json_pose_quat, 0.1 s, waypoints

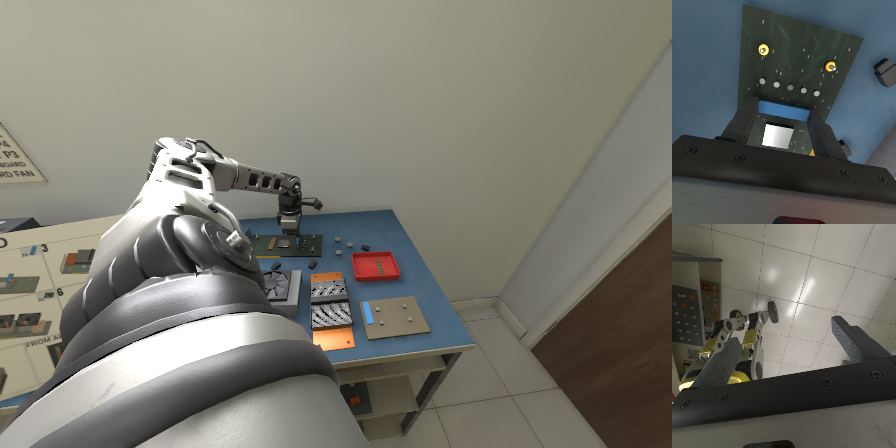R 280 -356 1143, 0 0 -100, 0 -100 0, 110. L 289 642 872, 0 0 -100, -54 -84 0, 59. Base. Head 57 36. Camera 87 74 1362, 44 68 -58, 84 -54 0
{"right": {"position": [0.280, -0.356, 1.143], "rotation": [0.000, -1.000, 0.000, 0.000], "gripper": 0.110}, "left": {"position": [0.289, 0.642, 0.872], "rotation": [0.001, 0.960, -0.281, 0.002], "gripper": 0.059}, "base": [0.000, 0.000, 0.000], "head": [1.000, 0.620]}

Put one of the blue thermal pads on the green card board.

{"right": {"position": [0.279, -0.356, 1.142]}, "left": {"rotation": [-0.003, 0.961, -0.277, -0.001], "gripper": 0.066}, "head": [0.997, 0.620]}
